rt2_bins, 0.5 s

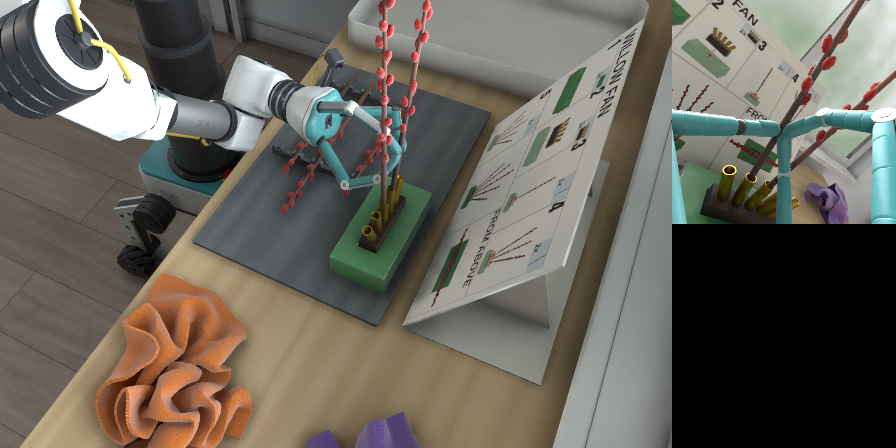R 583 -299 170, 95 -29 10, -30 -93 21, 2, tips 0 -11 166, 5 3 167, -4 3 167. Camera 710 -836 788, -24 53 -81, 92 38 -2

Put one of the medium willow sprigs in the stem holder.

0 128 127 120 128 128 128 255 128 128 128 128 128 128 128 128 128
